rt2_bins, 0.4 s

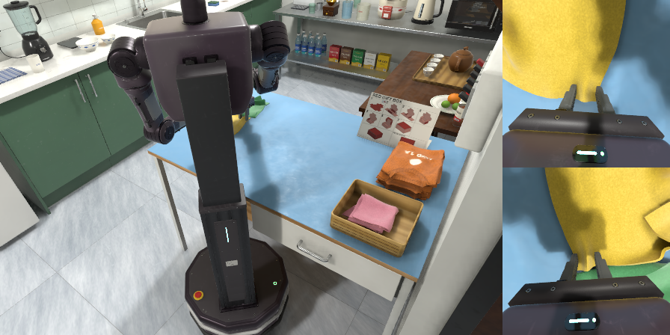R 578 -152 816, -8 7 -99, 67 74 0, 31. L 408 -13 816, 0 0 -100, -62 -78 0, 36. Base. Camera -975 -39 1739, 77 -7 -63, -13 -99 -6

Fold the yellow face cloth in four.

0 130 130 128 128 127 128 229 129 130 128 128 127 130 194 128 128 128
